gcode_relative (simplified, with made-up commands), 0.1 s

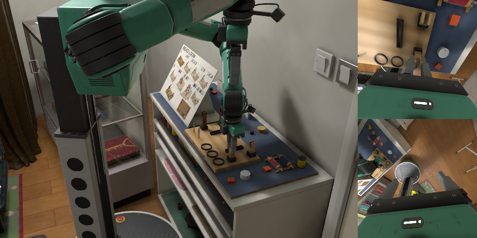R 467 -307 558, 0 0 -100, 0 -100 0, 110. L 473 44 94, 1 0 -100, 48 -88 0, 17. Base. Camera 460 -1191 911, -13 86 -49, 99 14 -2

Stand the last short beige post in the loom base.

T2 G91 G1 X-0.1 Y-0.1 Z-2.9 A0.0 B0.0 C0.0 S9.4
